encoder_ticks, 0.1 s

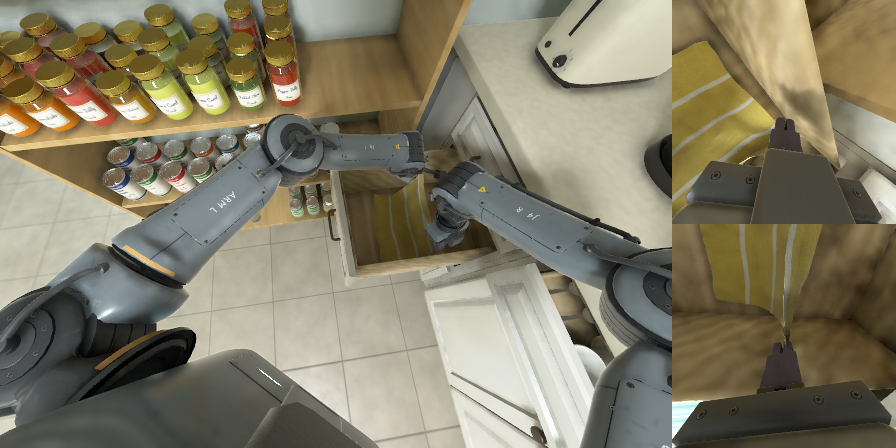R joints 100 5 -132 75 -67 19 -77, 528 -137 637, -7 -24 -97, 83 -56 7, 2. L joints 86 1 -122 48 -39 -9 -128, 737 42 626, 57 -6 -82, 82 -3 57, 2. Torso joints 422. Base. Head 31 69. Camera 208 29 1289, 31 19 -93, 52 -85 0
3186,2099,549,2903,1281,2264,1170,2,3022,2058,663,2596,1604,1947,587,2,422,0,0,2048,2405,2831

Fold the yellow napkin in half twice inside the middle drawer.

3151,2095,545,2845,1277,2269,1121,0,2984,2022,662,2515,1627,1964,584,0,424,0,0,2048,2405,2831
